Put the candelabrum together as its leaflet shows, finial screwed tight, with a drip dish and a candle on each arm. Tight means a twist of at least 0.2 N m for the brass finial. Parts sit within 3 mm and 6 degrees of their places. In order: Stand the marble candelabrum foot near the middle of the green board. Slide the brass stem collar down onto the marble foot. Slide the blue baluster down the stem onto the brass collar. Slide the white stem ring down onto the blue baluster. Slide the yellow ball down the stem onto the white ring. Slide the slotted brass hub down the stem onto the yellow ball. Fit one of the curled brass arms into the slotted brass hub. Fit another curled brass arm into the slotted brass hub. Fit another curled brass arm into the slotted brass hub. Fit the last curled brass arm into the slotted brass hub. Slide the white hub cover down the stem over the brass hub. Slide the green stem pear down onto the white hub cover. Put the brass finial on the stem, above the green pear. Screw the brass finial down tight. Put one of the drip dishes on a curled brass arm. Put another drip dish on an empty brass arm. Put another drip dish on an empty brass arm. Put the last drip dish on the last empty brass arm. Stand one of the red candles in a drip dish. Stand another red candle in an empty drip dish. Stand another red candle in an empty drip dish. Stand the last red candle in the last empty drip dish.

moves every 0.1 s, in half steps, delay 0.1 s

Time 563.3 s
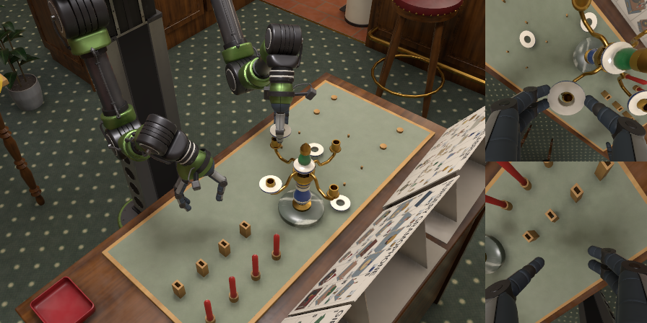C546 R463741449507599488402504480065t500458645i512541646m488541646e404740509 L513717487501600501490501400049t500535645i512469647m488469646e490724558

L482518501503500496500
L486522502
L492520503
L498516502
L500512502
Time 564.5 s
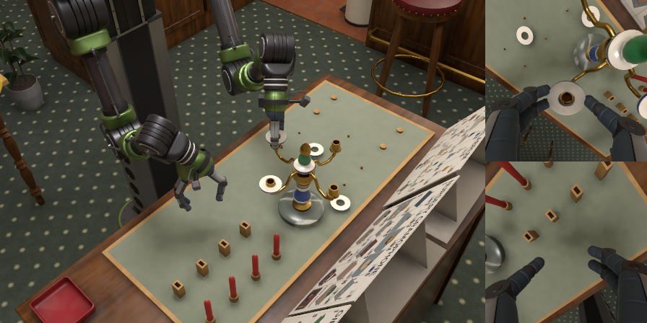C546 R463741449507599488402504480065t500458645i512541646m488541646e404740509 L511722487502600503490503400049t500535645i512469647m488469646e487726560

L500520502
L500518502
L500514502t500490498i500508498m500508498
Lt500497500i500503500m500503500
Lt500501500i500499500m500499500
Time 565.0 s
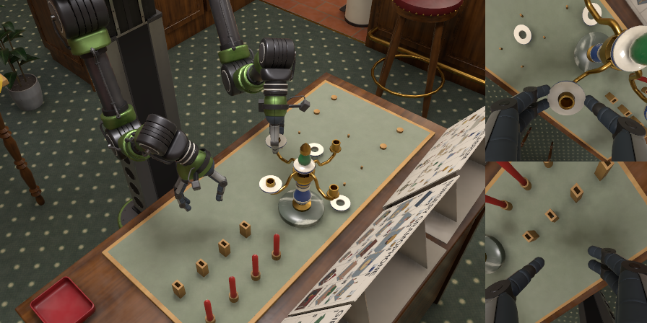C546 R463741449507599488402504480065t500458645i512541646m488541646e404740509 L511726487502600503490503400049t500535645i512469647m488469646e486728562

Lt500502500i500498500m500498500
Lt500503500i500497500m500497500
Lt500503500i500497500m500497500
hold
Lt500501500i500497500m500497500
Lt500499500
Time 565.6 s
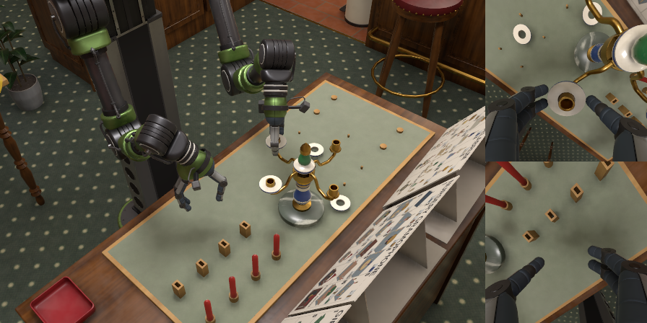C546 R463741449507599488402504480065t500458645i512541646m488541646e404740509 L511726487502600503490503400058t500539645i512463647m488463646e486728562

Lt500499500m500498500
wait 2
L500490502t500503500i500496500m500496500
L499480504
L503466507
L508456511
L520456519498498500500
